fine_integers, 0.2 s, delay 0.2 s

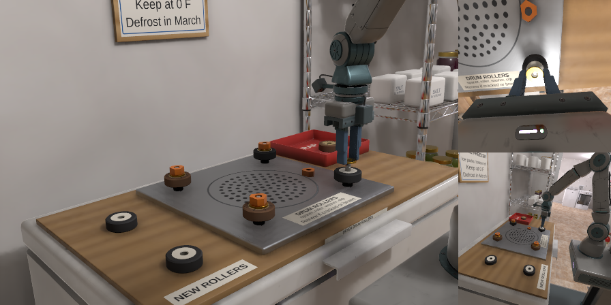R 418 -138 92, 0 0 -100, -1 -100 0, 33. Camera -137 674 381, 73 -63 -27, -66 -75 -4
41803,-13779,9211,-31414,110,-2,3266

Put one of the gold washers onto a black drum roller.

41823,-13787,7342,-31434,114,-12,2275
